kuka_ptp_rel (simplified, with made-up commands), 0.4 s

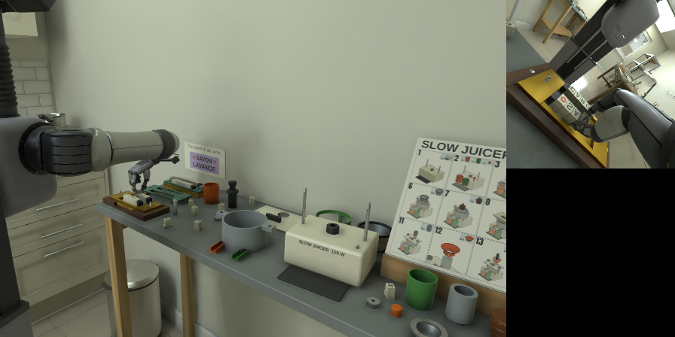R joints 84 17 83 53 -50 -105 -121, 471 -32 896, -16 6 -98, -92 35 18, 6, tips 13 26 104, 13 51 105, 6 38 52, -8 36 47. Torso joints 766. Base. Camera -530 -792 1331, 91 30 -28, 32 -95 2

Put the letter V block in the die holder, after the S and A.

PTP_REL {A1 0.36, A2 0.29, A3 -0.31, A4 0.76, A5 -0.81, A6 1.13, A7 -0.06}
GRIP(0.0)
